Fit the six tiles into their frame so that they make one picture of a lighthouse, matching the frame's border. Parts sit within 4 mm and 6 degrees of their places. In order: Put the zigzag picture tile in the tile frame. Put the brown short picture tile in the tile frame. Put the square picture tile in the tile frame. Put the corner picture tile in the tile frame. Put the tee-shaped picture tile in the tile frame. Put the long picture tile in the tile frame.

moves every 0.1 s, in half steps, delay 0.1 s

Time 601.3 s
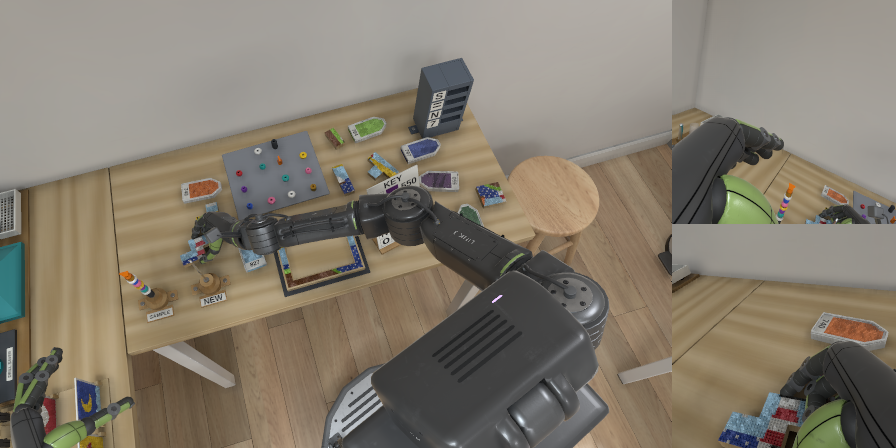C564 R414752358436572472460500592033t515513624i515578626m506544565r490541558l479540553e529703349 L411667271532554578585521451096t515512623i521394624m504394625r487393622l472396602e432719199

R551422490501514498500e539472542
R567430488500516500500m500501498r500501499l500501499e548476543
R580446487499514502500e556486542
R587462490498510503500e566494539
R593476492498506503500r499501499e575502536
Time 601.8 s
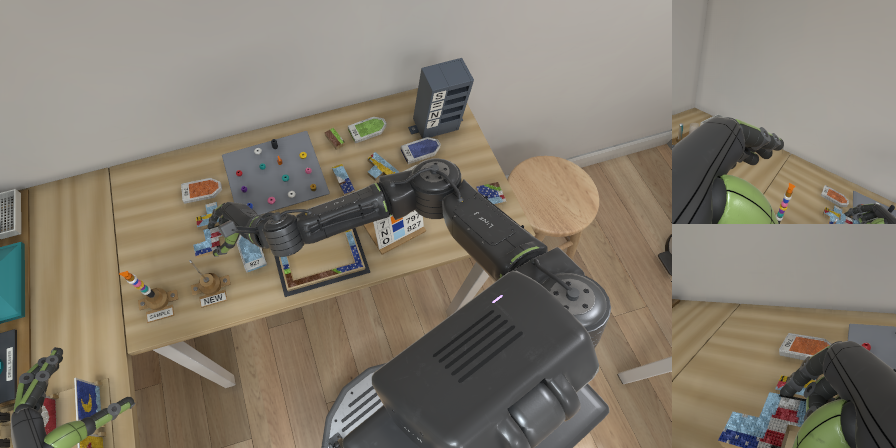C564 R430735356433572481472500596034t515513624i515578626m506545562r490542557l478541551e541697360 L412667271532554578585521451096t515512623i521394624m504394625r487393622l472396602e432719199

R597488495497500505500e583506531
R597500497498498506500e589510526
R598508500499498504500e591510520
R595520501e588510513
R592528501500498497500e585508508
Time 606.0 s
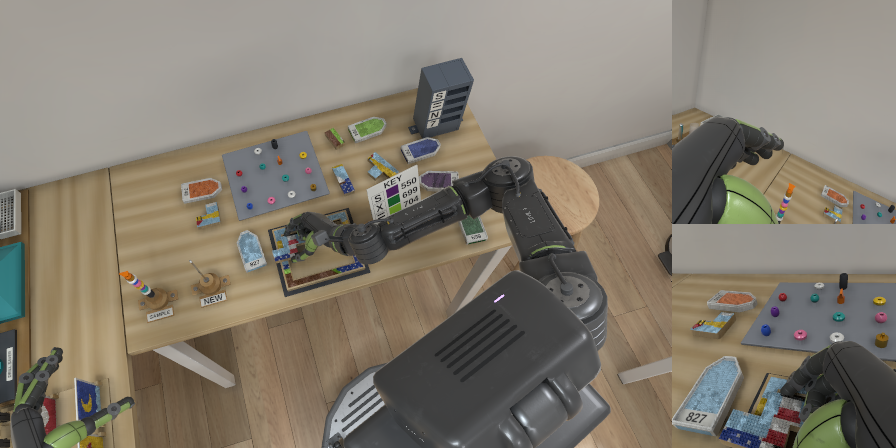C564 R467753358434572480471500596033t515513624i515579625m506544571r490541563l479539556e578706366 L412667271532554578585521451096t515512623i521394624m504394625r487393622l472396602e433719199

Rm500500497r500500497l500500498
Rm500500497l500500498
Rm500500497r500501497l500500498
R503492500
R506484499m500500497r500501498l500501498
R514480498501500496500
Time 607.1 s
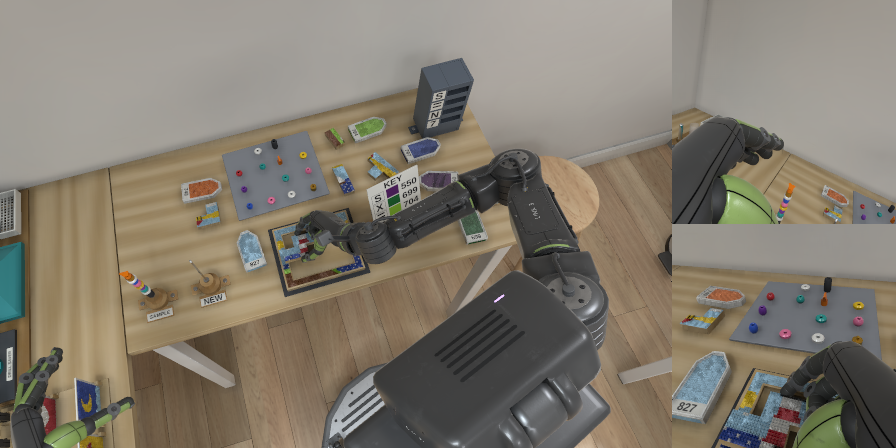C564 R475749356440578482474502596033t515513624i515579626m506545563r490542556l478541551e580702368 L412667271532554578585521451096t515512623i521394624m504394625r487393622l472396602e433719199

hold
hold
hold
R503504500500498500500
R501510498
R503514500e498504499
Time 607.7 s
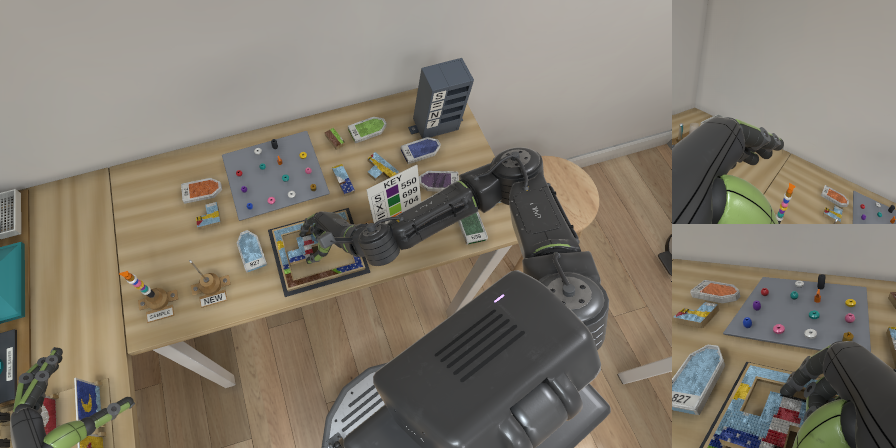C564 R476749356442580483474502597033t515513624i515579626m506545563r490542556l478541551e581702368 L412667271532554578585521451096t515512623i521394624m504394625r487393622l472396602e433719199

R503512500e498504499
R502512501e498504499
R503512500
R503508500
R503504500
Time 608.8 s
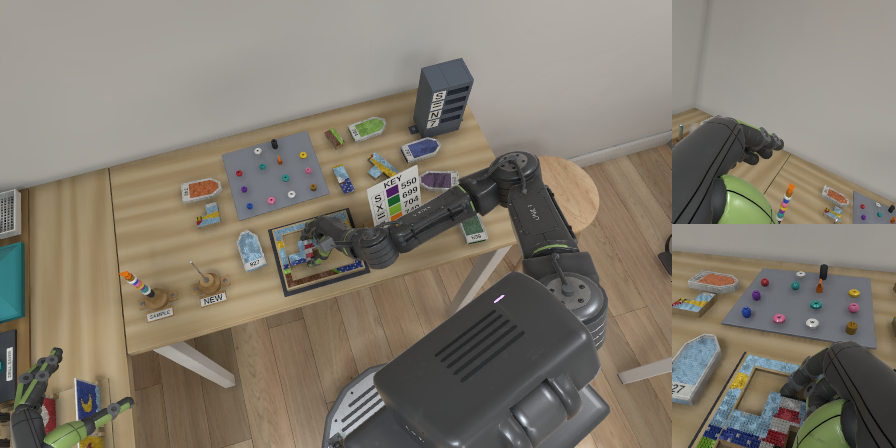C564 R476754356442580483474502596034t515513624i515579626m506545563r490542556l478541551e580703368 L412667271532554578585521451096t515512623i521394624m504394625r487393622l472396602e432719199

Rt500496500i500504500
Rt500491500i500510500m500499503r500499502l500499501
Rt500492500m500500506r500497503l501498505
Rt500496500i500505500m500500506r500498506l500499504
Rm500500506r500499504l501498504
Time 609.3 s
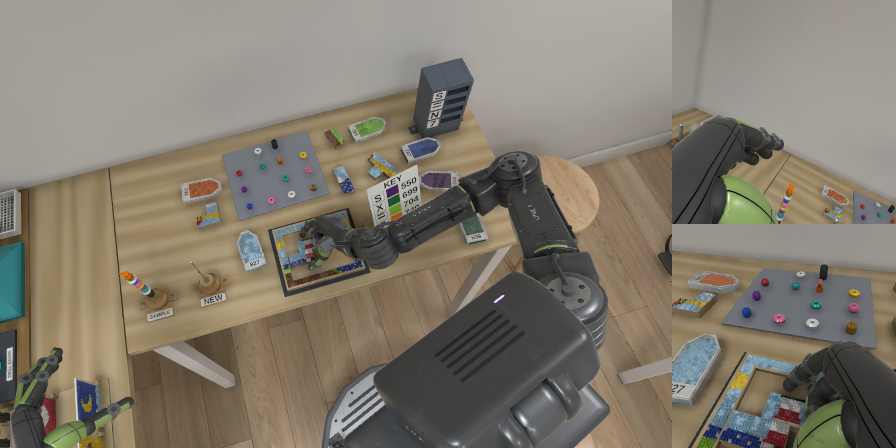C564 R476754355442580483474502596047t515504625i515589626m506544567r490540559l478540553e580703368 L412667271532554578585521451096t515512623i521394624m504394625r487393622l472396602e432719199

Rm500500505r500500503l501499504
Rm500499504r500500502l501499504
Rm500500503r500500502l500501503
Rr500500502l500500501
R503494500m500500501r500500502l500500501
R503490500r500500502
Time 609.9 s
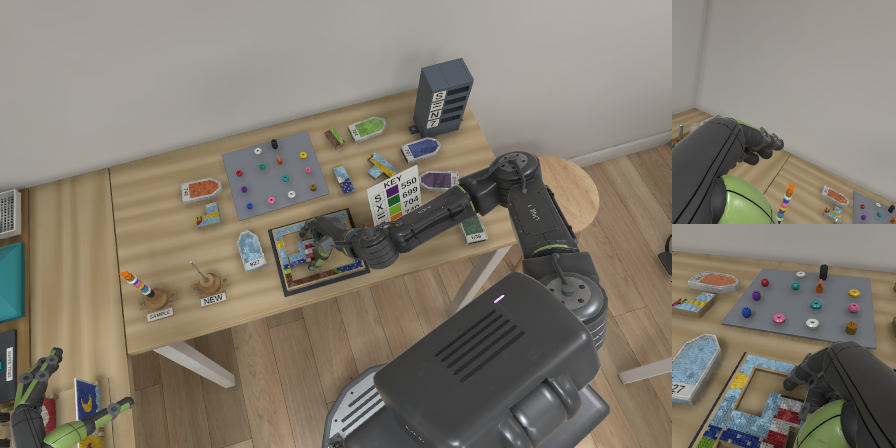C564 R476754356442580483474502596047t515504625i515589626m506544574r490540564l479539559e580703368 L412667271532554578585521451096t515512623i521394624m504394625r487393622l472396602e432719199

R503480500
R506468502
R508462503
R510462502
R510472502e507478507
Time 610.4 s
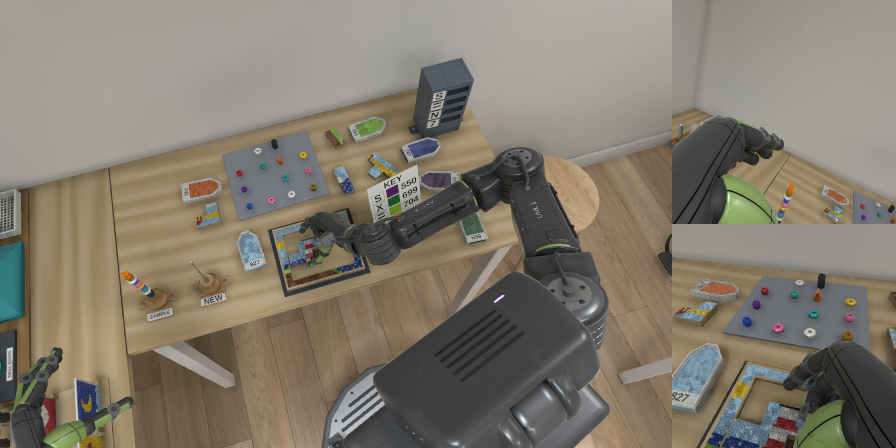C564 R477748356442580483474502597047t515504625i515589626m506544574r490540566l479539560e581701369 L412667271532554578585521451096t515512623i521394624m504394625r487393622l472396602e432719199

R506486502e504486505
hold
R503498500
hold
R498490503501498498500t500497500i500503500
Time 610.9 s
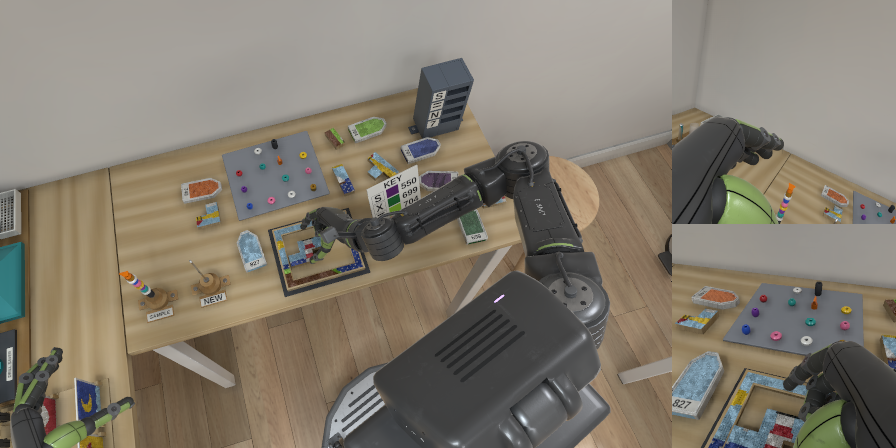C564 R478744356442580483474502596047t515504625i515589626m506544574r490540566l479539560e582698370 L412667271532554578585521451096t515512623i521394624m504394625r487393622l472396602e432719199

R489476512501492496500
R477466533502486490500
R467464557506482485500
R467464575508482486500e476442513
R479470586507486490500e484452508
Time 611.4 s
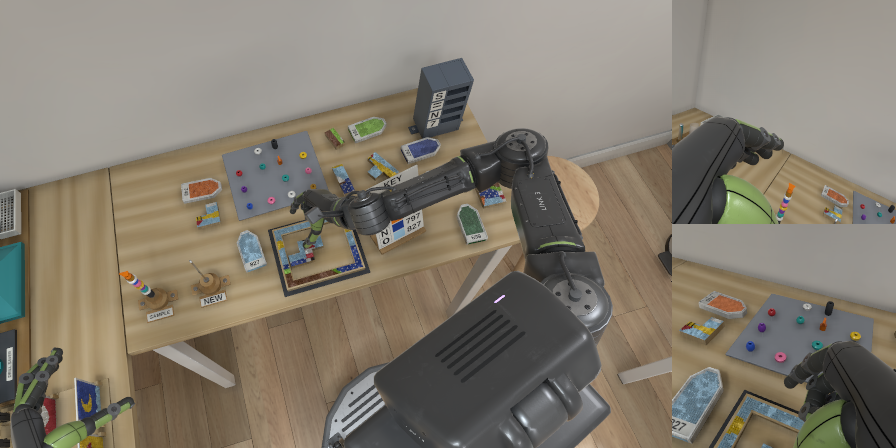C564 R472738365452585479464502593051t515502625i515592626m506544574r490540566l479539560e579691372 L412667271532554578585521451096t515512623i521394624m504394625r487393622l472396602e432719199

R493480593506494495500
R504488596505498496500
R512492594506502499500
R518496593506502499500
R523500592507500497500
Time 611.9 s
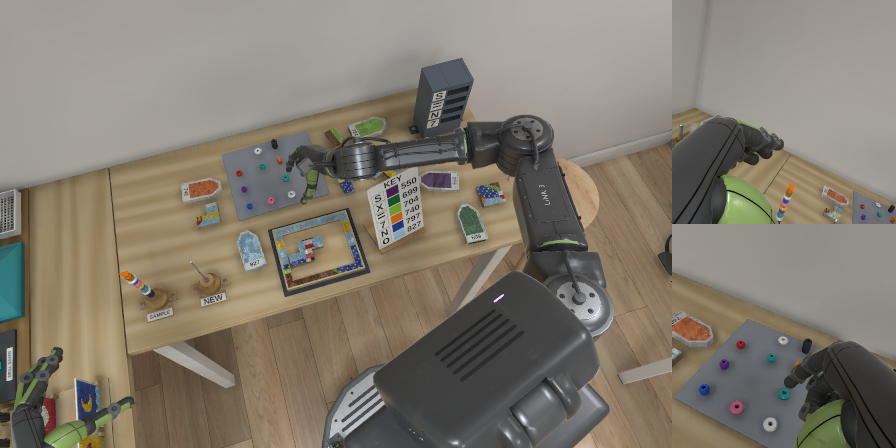C564 R472734390457588482460499592051t515502625i515592626m506544574r490540566l479539560e579683373 L412667271532554578585521451096t515512623i521394624m504394625r487393622l472396602e432719199

R530504589506500495500e503484502
R534506587507498490500e499484502
R537506587508494486500
R539510584508492481500
R543516581511490478500
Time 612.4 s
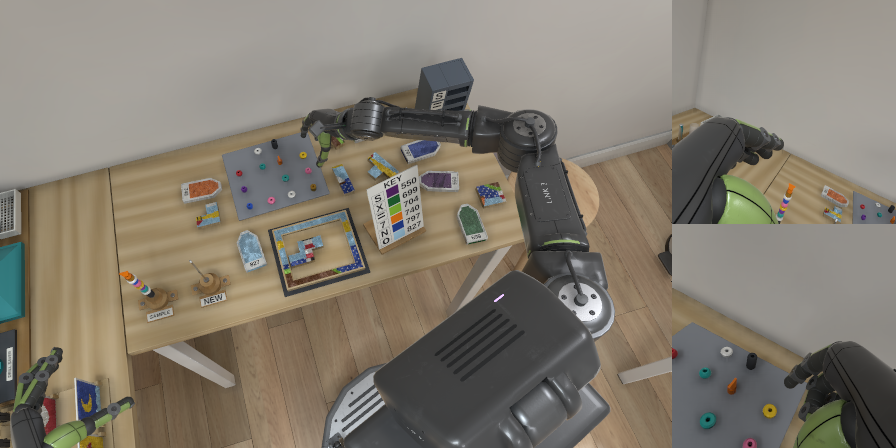C564 R480736415465593485457498590051t515502625i515592626m506544574r490540566l479539560e579680373 L412667271532554578585521451096t515512623i521394624m504394625r487393622l472396602e432719199

R542520579512488476500
R545526575512486476500
R538528561511488478500
R525528537508492486500
R513520516505496493500
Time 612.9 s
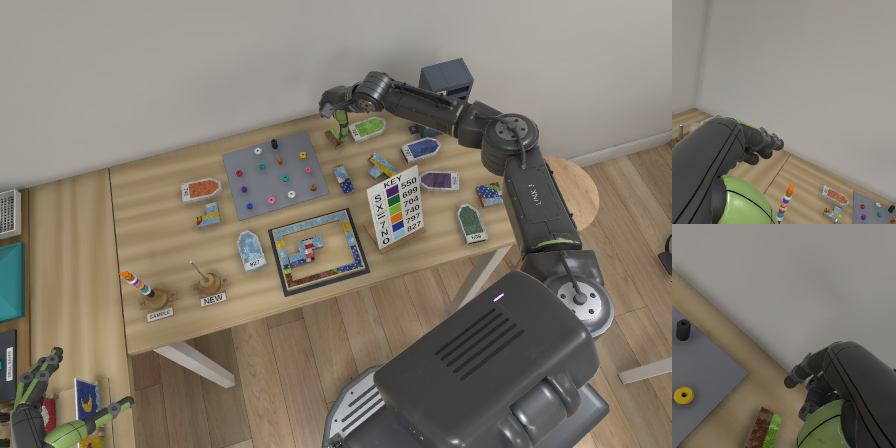C564 R491743434486599491447500585051t515502625i515592626m506544574r490540566l479539560e572682373 L412667271532554578585521451096t515512623i521394624m504394625r487393622l472396602e432719199

R507508505
R503498500
hold
hold
R501514498
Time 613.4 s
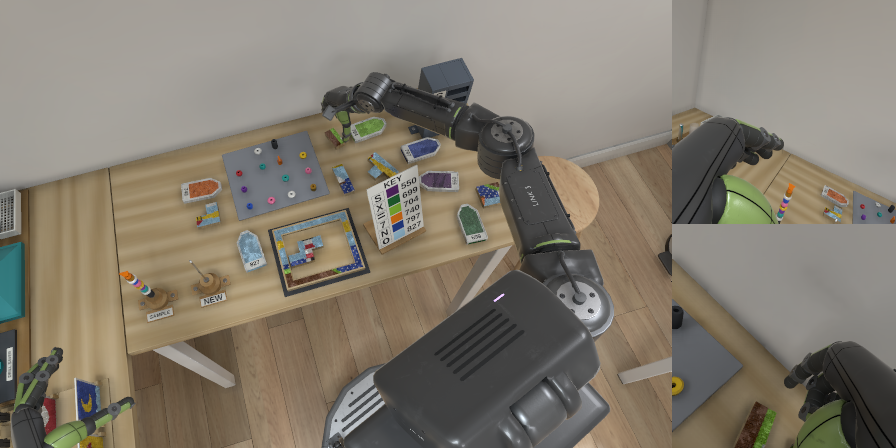C564 R492745435488599492446500584051t515502625i515592626m506544574r490540566l479539560e571684373 L412667271532554578585521451096t515512623i521394624m504394625r487393622l472396602e432719199

R501530496
R501538496
R502536497500502500500e487512498
R501526498
R501512498
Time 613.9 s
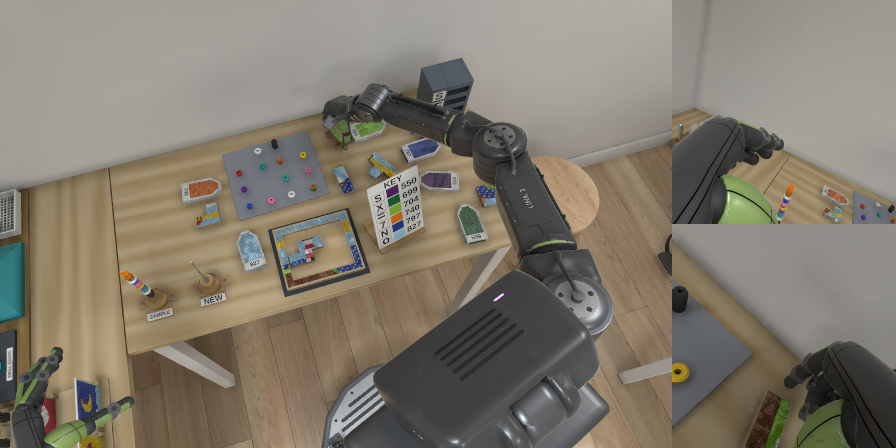C564 R492753435488599492447500585051t515502625i515592626m506544574r490540566l479539560e569687372 L412667271532554578585521451096t515512623i521394624m504394625r487393622l472396602e432719199

hold
hold
R503498500
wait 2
R503502500
R503504500
R501504498
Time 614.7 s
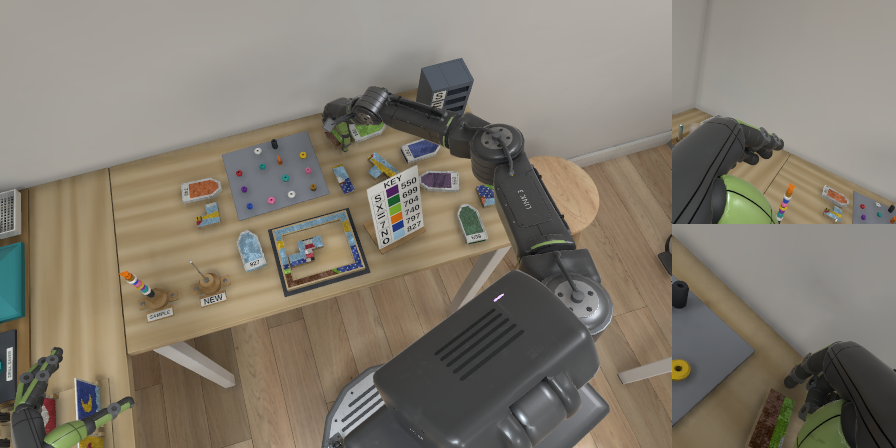C564 R492755435488599492447500585051t515502625i515592626m506544574r490540566l479539560e568688372 L412667271532554578585521451096t515512623i521394624m504394625r487393622l472396602e432719199

R501502498
R503504500
R503504500
R503498500
Rt500504500i500497500m500500499
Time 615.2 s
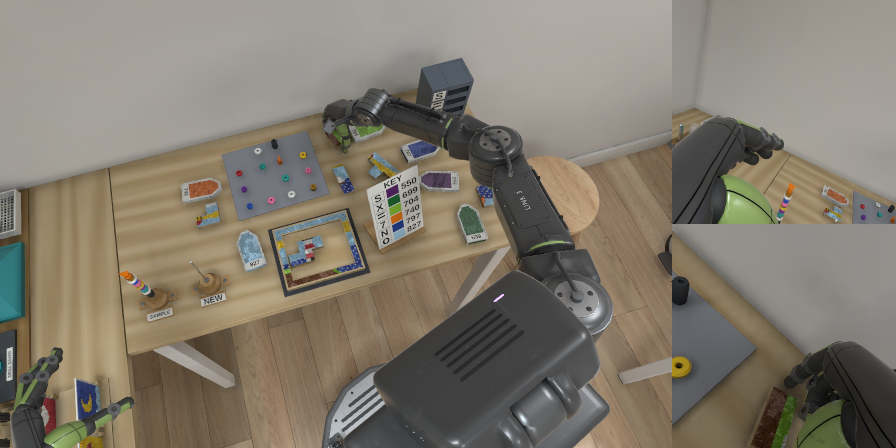C564 R492756435488599492447500585051t515501625i515592626m506544574r490540566l479539560e568688371 L412667271532554578585521451096t515512623i521394624m504394625r487393622l472396602e432719199

Rt500509500i500493500m500500497r500501498l500501498
Rt501511500i501490500r500500497l501500497
Ri501491500m500500497l501501497
Rm500500497r500500497l501501497
Rt500501500i500499500m500500497r500500497
R501496498t500497500i500504500m500500497l500500498
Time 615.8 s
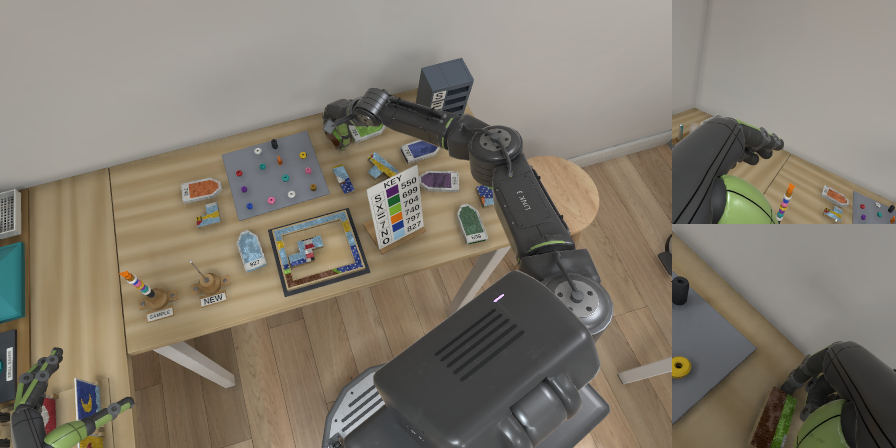C564 R492756435488599492447500585036t516511625i516582626m506544570r490540563l479540556e568688371 L412667271532554578585521451096t515512623i521394624m504394625r487393622l472396602e432719199

R501494498t499491500i499509500m500500497r500501498l500500498
R503494500t499494500i499505500m500500503r500501502l500499502
Rt500493500i500506500m500500506r500500504
hold
Rt500497500m500500504r500499503l500500502
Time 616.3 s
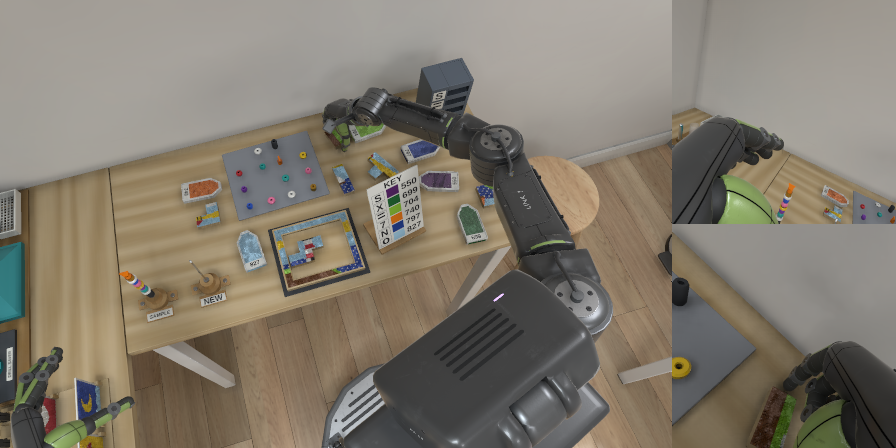C564 R492756435488599492447500585046t515505625i515589626m506543571r491541562l479539556e568688372 L412667271532554578585521451096t515512623i521394624m504394625r487393622l472396602e432719199

Rl500500502
Rt500504500i500497500r499500502l500500503
Rt500511500i500490500l500500502
hold
Rt500510500i500490500
Rt500499500i500499500
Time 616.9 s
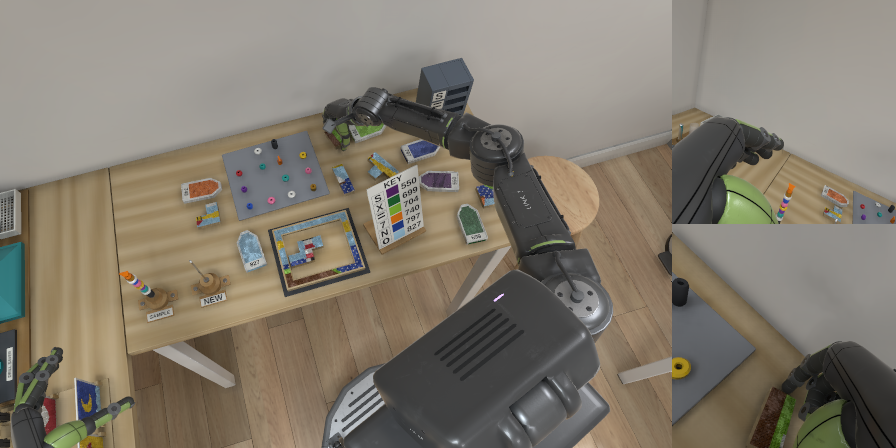C564 R492756435488599492447500585038t515510625i515583626m506543575r490540566l479539560e568688372 L412667271532554578585521451096t515512623i521394624m504394625r487393622l472396602e432719199

Rt500503499i500496499m500500499r500500499l500500499
Rt500507499i500492499m500500497r500500497l501500497
Rt500510499i500490499
Rt501511499i501490499m500500497r500500497
Rt501511499i501489499m500500497r500500497l501500498
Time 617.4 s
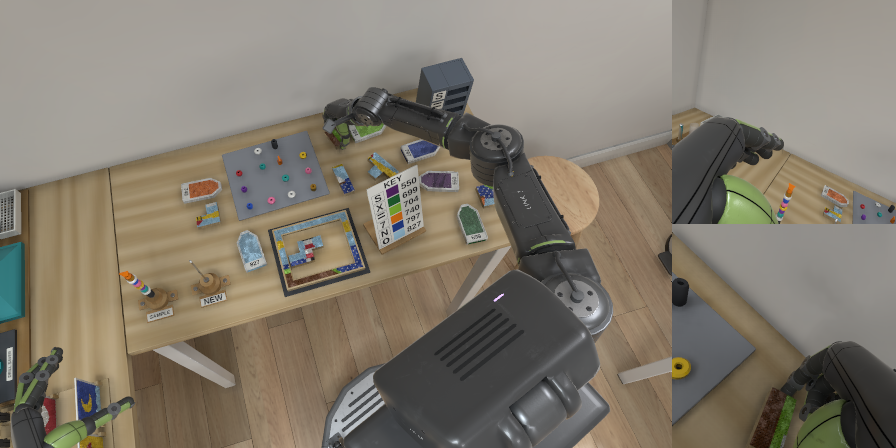C564 R492756435488599492447500585033t515513624i515579625m506543572r490540564l479539557e568688371 L412667271532554578585521451096t515512623i521394624m504394625r487393622l472396602e432719199

Rm500500497l501500498
Rm500500497r500500497l500500498
Rm500500497r500500497l500500498
R501496498
R502480494500498500500m500500497r500501497l500501498
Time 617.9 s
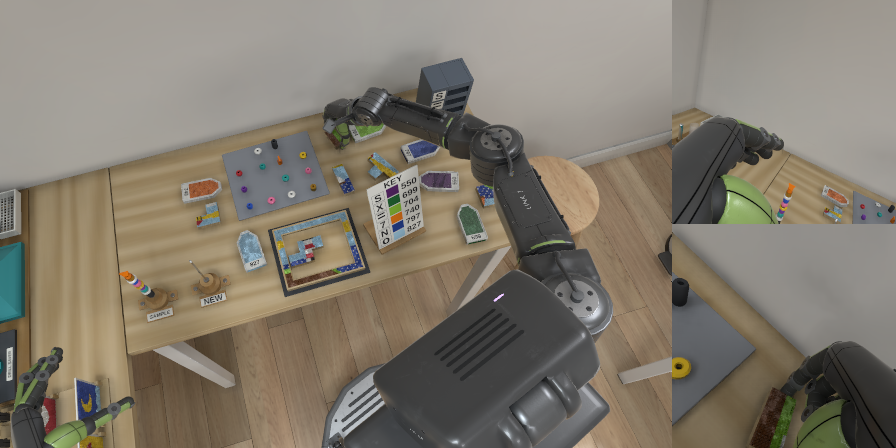C564 R492756435488599492447500585033t515513624i515579625m506544567r490540560l479539554e568688371 L412667271532554578585521451096t515512623i521394624m504394625r487393622l472396602e432719199

R499460484502496501500
R492448460505488503500m500500497l500501498
R485450431507478505500
R482460414504470505500t500511499m500501498r500501499l500501499
R480474410504466505500
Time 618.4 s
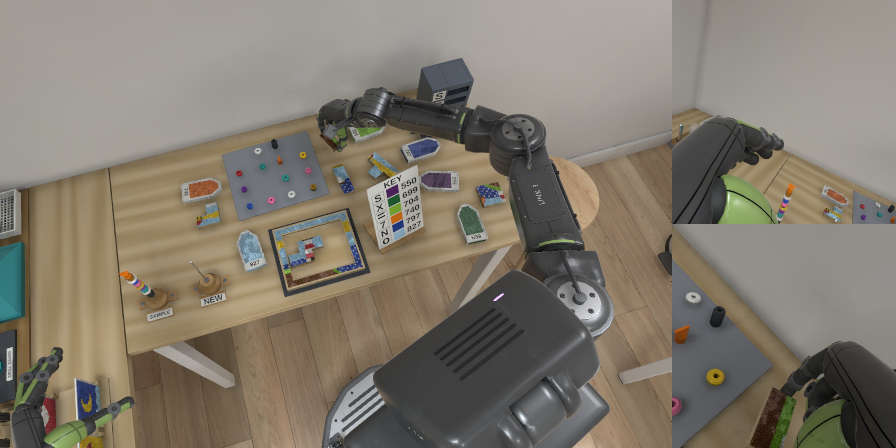C564 R489745424487599495437496578033t515513624i515579625m506544564r490540557l478541552e576683373 L412667271532554578585521451096t515512623i521394624m504394625r487393622l472396602e432719199

R480486413502464504500e520490502
R481490419500464503500m500501500r500502499
R482492424499464502500
R484492425500464500500
R486494429498464499500
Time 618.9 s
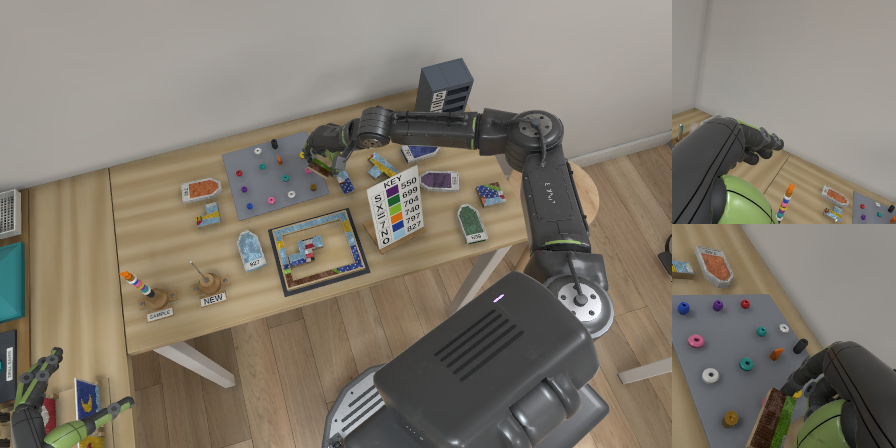C564 R484742402487599492416493553034t515513624i515579625m506545563r490543556l478541551e582681373 L412667271532554578585521451096t515512623i521394624m504394625r487393622l472396602e432719199

R487494432498466499500
R488494433498466499500
R489494431498464496500
R489496431498464496500
R488498430498464496500
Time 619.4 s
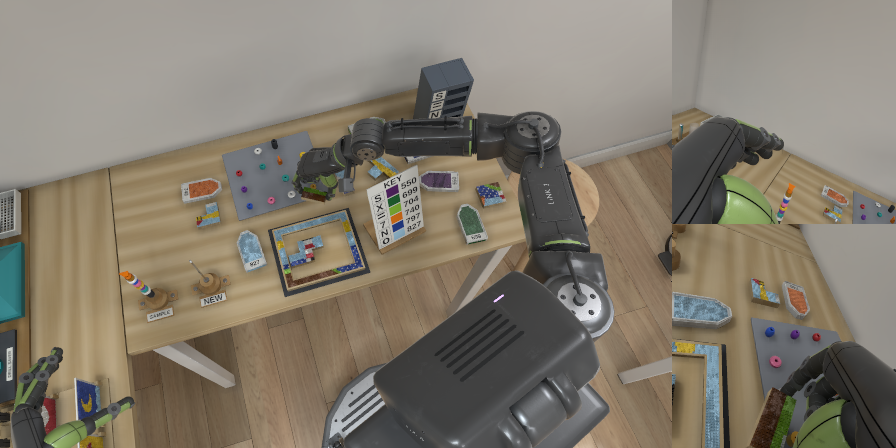C564 R480741383493599488403495523034t515513624i515579625m506545563r490543556l478541551e581681373 L412667271532554578585521451096t515512623i521394624m504394625r487393622l472396602e432719199

R490498427498464496500e476500500
R491498423500466497500e476498500
R490500417500466497500e474502499
R491504408500466497500e470504498
R493508405500468497500
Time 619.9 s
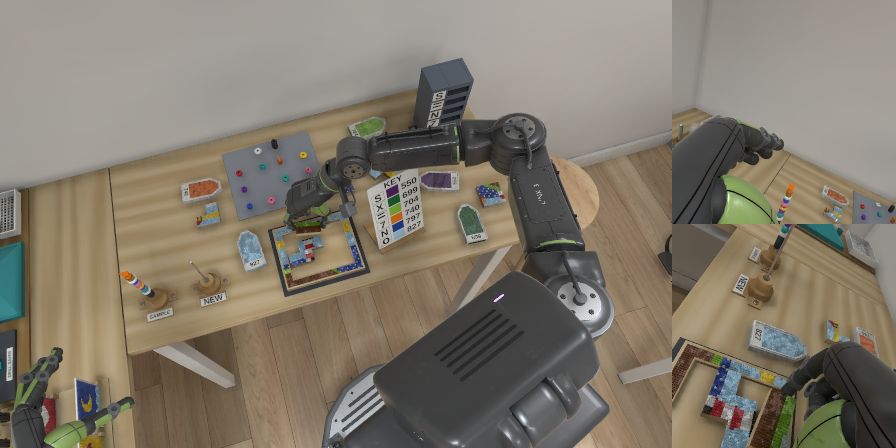C564 R477742362501599486401499490034t515513624i515579625m506545563r490543556l478541551e575682373 L412667271532554578585521451096t515512623i521394624m504394625r487393622l472396602e432719199

R497518407500474497500
R498526430498482499500
R500526461500492500500
R503518485
R503506495499498502500
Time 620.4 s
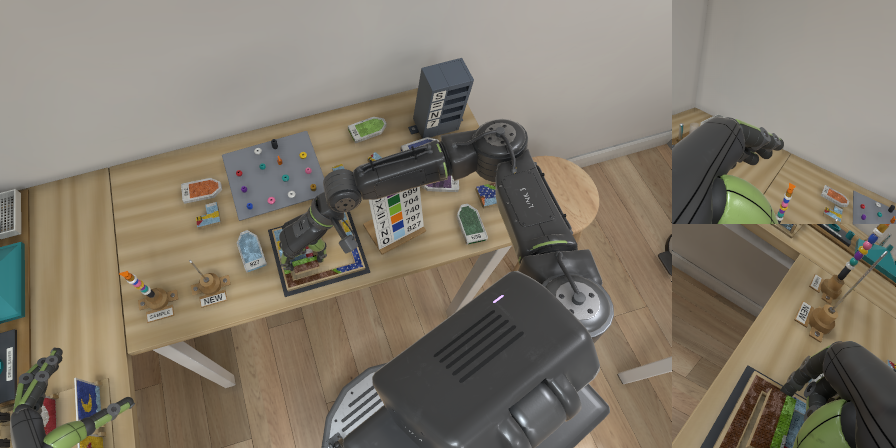C564 R475748344505599487404501473034t515513624i515579625m506545563r490543556l478541551e569685372 L412667271532554578585521451096t515512623i521394624m504394625r487393622l472396602e432719199

hold
R502496501500500500500
hold
hold
R498500499501504498500
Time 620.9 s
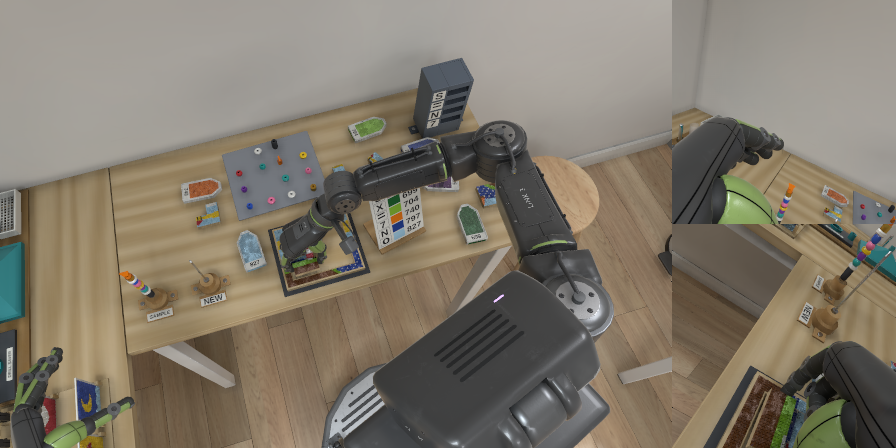C564 R475748344504599487404501472034t515513624i515579625m506545563r490543556l478541551e568686372 L412667271532554578585521451096t515512623i521394624m504394625r487393622l472396602e432719199

R495502497
R497504498501502498500
R500506500
R503510500
R503512500
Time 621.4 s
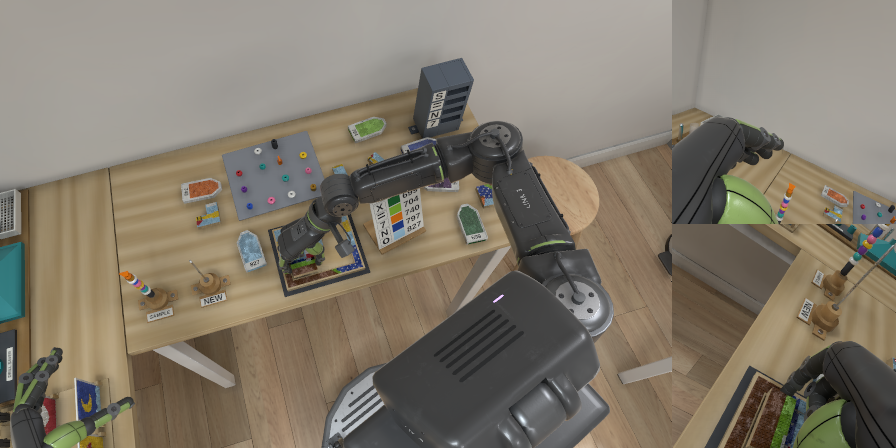C564 R474749344506599487403502474034t515513624i515579625m506545563r490543556l478541551e567686372 L412667271532554578585521451096t515512623i521394624m504394625r487393622l472396602e432719199

R503508500
R502504501
R502500501
R502498501
R500498503
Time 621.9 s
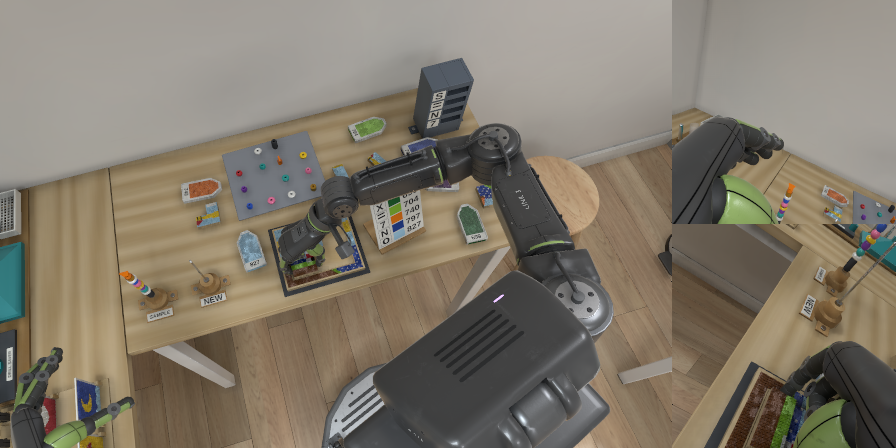C564 R474751344506599487403502474034t515513624i515579625m506545563r490543556l478541551e567687372 L412667271532554578585521451096t515512623i521394624m504394625r487393622l472396602e432719199

R502498504
hold
R502500501
R502504501
R503506500
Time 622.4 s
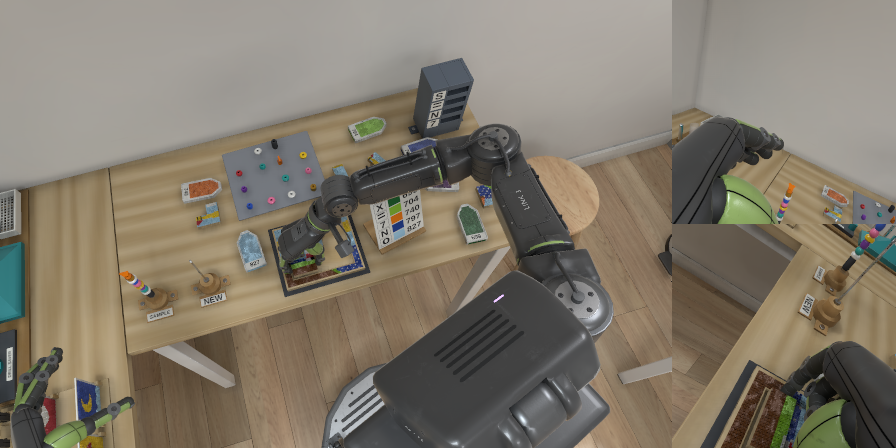C564 R474752345506599487403502474034t515513624i515579625m506545563r490543556l478541551e567687371 L412667271532554578585521451096t515512623i521394624m504394625r487393622l472396602e432719199

R503504500
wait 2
Rt501506500i500495500
Rt500501500i500499500
Rt500498500i500502500
Rt500496500i500505500
Rt500492500i500511500m500499503r500499502l500500501
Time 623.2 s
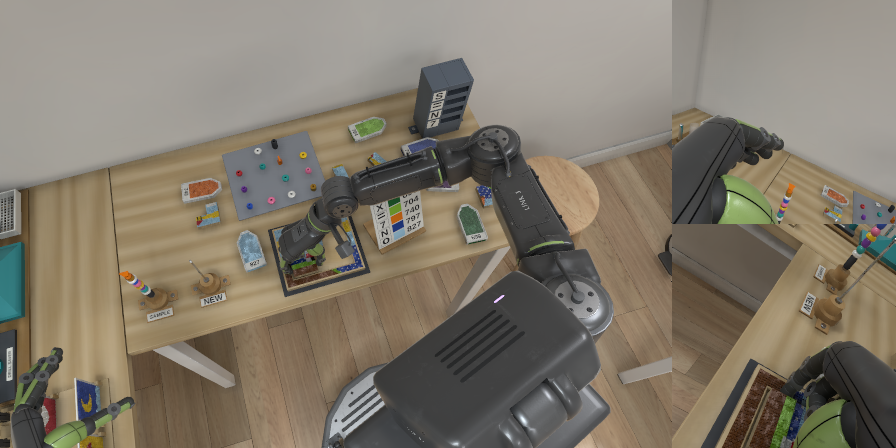C564 R474753345505599487403502474036t515511624i515579625m506545563r490543556l478541551e567688371 L412667271532554578585521451096t515512623i521394624m504394625r487393622l472396602e432719199

Rt500492500i500513500m500499506r500497503l500499504
Rt500496500i500512500r500498506l500499503
Ri500508499m500500506r500499504l501498505
Rm500500505l501500503
Rm500499505r500501504l500500503
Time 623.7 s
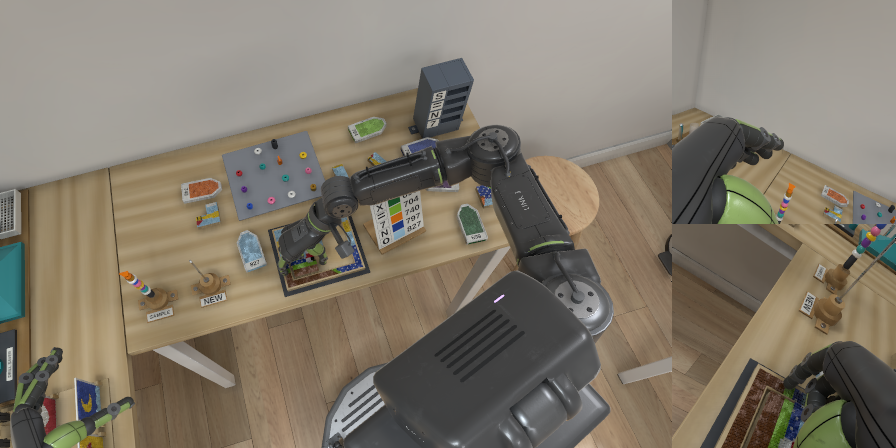C564 R474753345505599487403502474049t515504624i515592625m506544569r490540561l478540555e566688371 L412667271532554578585521451096t515512623i521394624m504394625r487393622l472396602e432719199

Ri500498500l500500502
Ri500496501r500500502
R501494498i500495501r500500502
R503488500r500499501l501500501
R503478500i500497500
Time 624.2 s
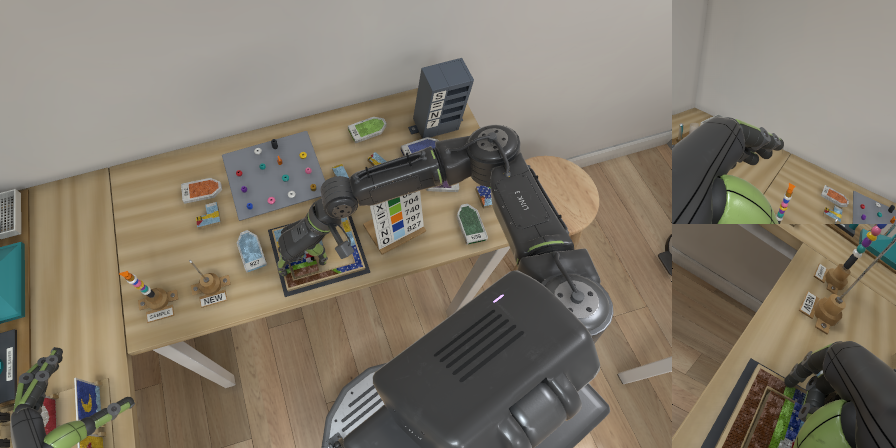C564 R474753345506599487403502474048t515504624i515591625m506543574r490541565l478540558e566688371 L412667271532554578585521451096t515512623i521394624m504394625r487393622l472396602e432719199

R502466501i500499500
R502462501l500499501e502476504
R502460501
R503470502
hold
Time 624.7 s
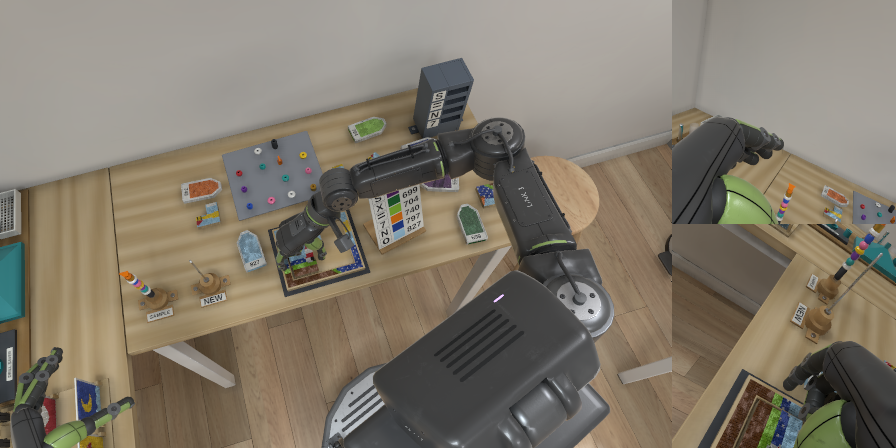C564 R474745345505599487403502474047t515504624i515589626m506543574r490540566l479539560e567683372 L412667271532554578585521451096t515512623i521394624m504394625r487393622l472396602e432719199

R503496500
hold
hold
R517482497496506499500t500498500i500503500
R535464495492512497500
R559450495488518496500t500498500
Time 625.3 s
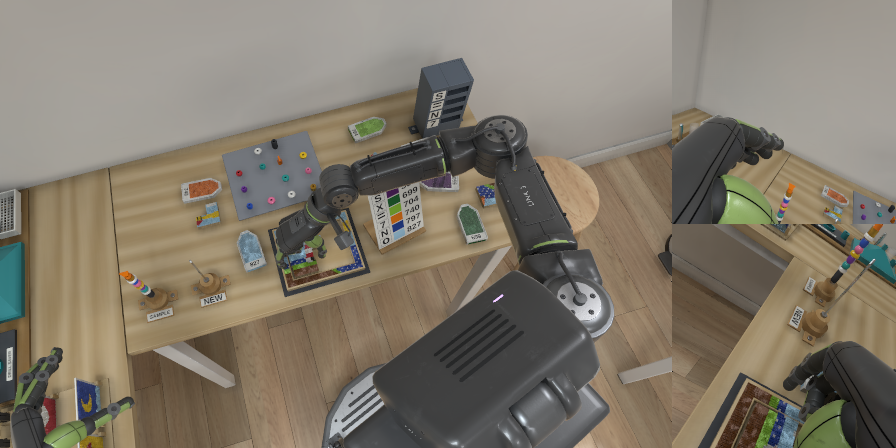C564 R475742345506599486403502475047t515504624i515589626m506543574r490540566l479539560e568682372 L411667271532554578585521451096t515512623i521394624m504394625r487393622l472396602e432719199

R579444495485524494500
R591444496482528495500e596468499
R594446498483530496500
R598452500483532496500
R600456504482534497500
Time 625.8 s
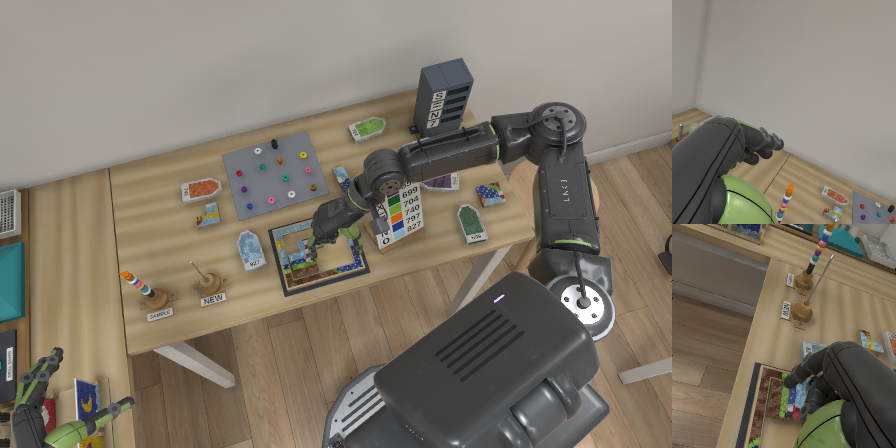C564 R496728343504596472400504498050t515502624i515591626m506543574r490540566l479539560e591674373 L412667271532554578585521451096t515512623i521394624m504394625r487393622l472396602e432719199

R602464508482534497500
R601468512486534500500
R601476517487534501500
R602484522487534501500
R601490527489534502500
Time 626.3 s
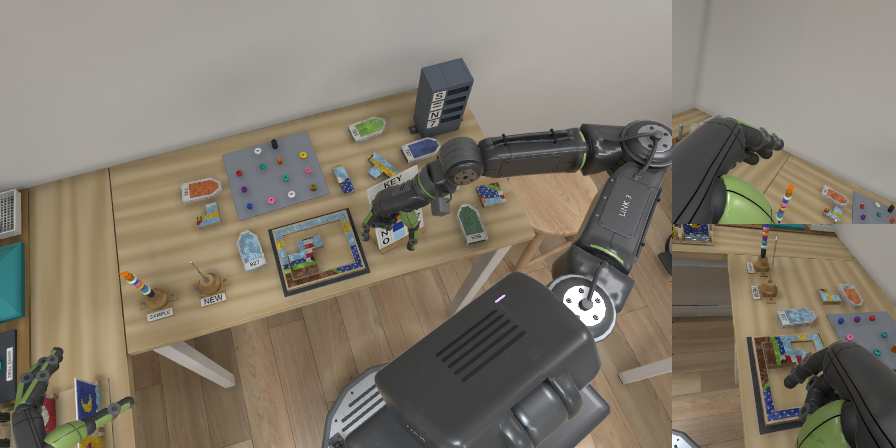C564 R519719344494591459404506526050t515502624i515591626m506543574r490540566l479539560e625673359 L412667271532554578585521451096t515512623i521394624m504394625r487393622l472396602e432719199

R599496533492536501500
R597504536493536503500
R593510541494536501500e565506397 Le501500498
R592516547496536502500e551506404
R588520552498536503500e538506412
